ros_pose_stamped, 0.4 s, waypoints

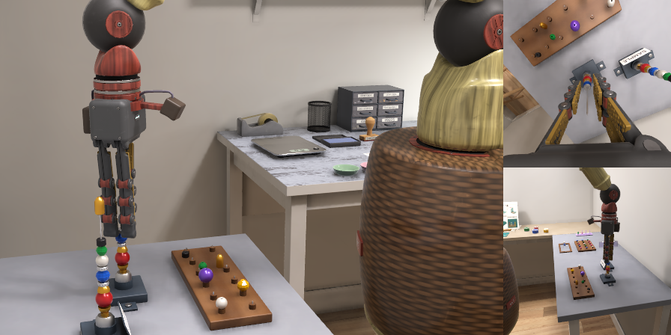R 571 225 119, -1 0 -100, 13 99 0, 24. Camera 357 1159 449, 3 -97 -26, -100 -3 1
pose: {position: {x: 0.5706, y: 0.2246, z: 0.1189}, orientation: {x: -0.065, y: -0.998, z: 0.000, w: 0.004}}
gripper: {position: 0.0243}

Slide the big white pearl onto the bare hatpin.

pose: {position: {x: 0.5521, y: 0.2275, z: 0.1184}, orientation: {x: -0.065, y: -0.998, z: 0.000, w: 0.005}}
gripper: {position: 0.0266}
